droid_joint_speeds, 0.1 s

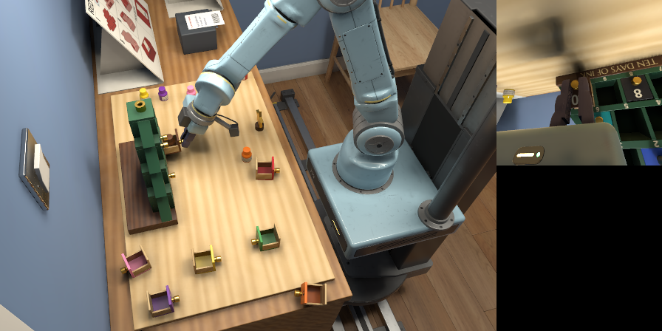R joints 22 17 9 125 12 12 -28, 521 -95 868, 47 -2 -88, 4 100 0, 11. Torso joints 380. Camera 552 618 1678, -16 -59 -79, -97 25 0

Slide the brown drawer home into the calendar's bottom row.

[-0.07, 0.06, -0.06, -0.09, -0.04, 0.03, 0.04, 1.00, 0.000]
